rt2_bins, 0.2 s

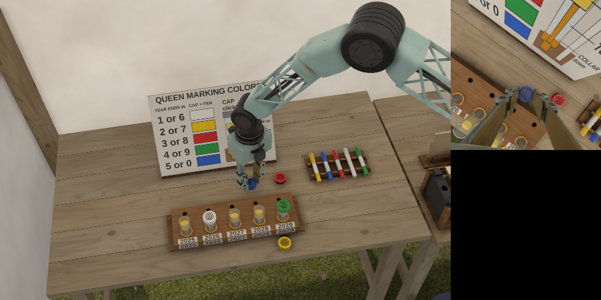R 778 -488 72, 1 0 -100, -89 -46 0, 41. Base. Camera 935 572 1540, -5 -64 -77, -99 15 -6

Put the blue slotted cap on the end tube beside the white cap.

0 156 145 145 128 127 141 225 128 128 128
